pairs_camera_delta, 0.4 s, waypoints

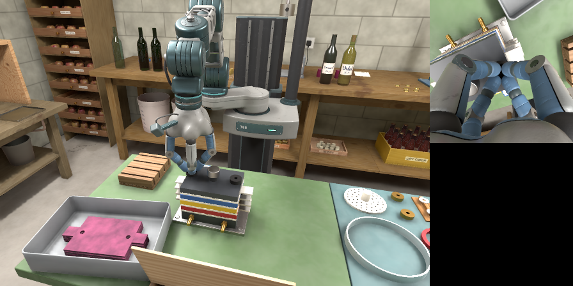R -59 56 659, -1 88 48, -12 -47 87, 9, tips 0 -15 155, 14 0 156, 0 14 156, -14 0 156. Base. Camera 510, 1 -88 -48

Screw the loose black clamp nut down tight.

position x=+0 y=-7 z=-4 rotation rx=+0.1 ry=-35.3 rz=-19.2 grip=+5 thumb thumb_x=+0 thumb_y=-2 thumb_z=+2 index index_x=+3 index_y=+0 index_z=+2 middle middle_x=+0 middle_y=+4 middle_z=+2 ring ring_x=-3 ring_y=+0 ring_z=+2 | base forward=+0 left=+0 turn_left=-0.1
